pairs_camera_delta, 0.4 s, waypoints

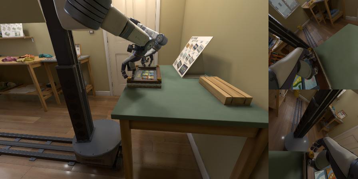R -30 -75 714, 4 91 40, -80 -22 56, 34, tips 15 22 124, 23 71 125, 6 71 125, -10 40 66, -22 39 59. L 110 -204 1011, 3 91 42, 99 4 -15, 21, tips 16 -32 122, 24 -69 124, 6 -68 124, -10 -41 65, -21 -39 58. Base. Camera 1078, -3 -92 -40

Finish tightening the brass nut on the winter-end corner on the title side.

R: position x=+2 y=+2 z=+0 rotation rx=-0.6 ry=-5.7 rz=-2.2 grip=+1 thumb thumb_x=+0 thumb_y=+1 thumb_z=+0 index index_x=+0 index_y=+0 index_z=+0 middle middle_x=+0 middle_y=-1 middle_z=+0 ring ring_x=+0 ring_y=+0 ring_z=-2 little little_x=+0 little_y=+0 little_z=+0 | L: position x=+2 y=+11 z=+4 rotation rx=-0.5 ry=+0.2 rz=-0.3 grip=+9 thumb thumb_x=-1 thumb_y=+7 thumb_z=+2 index index_x=+0 index_y=-1 index_z=+1 middle middle_x=+0 middle_y=-2 middle_z=+1 ring ring_x=+0 ring_y=+0 ring_z=+0 little little_x=-1 little_y=+0 little_z=-1 | base forward=+0 left=+0 turn_left=+0.0
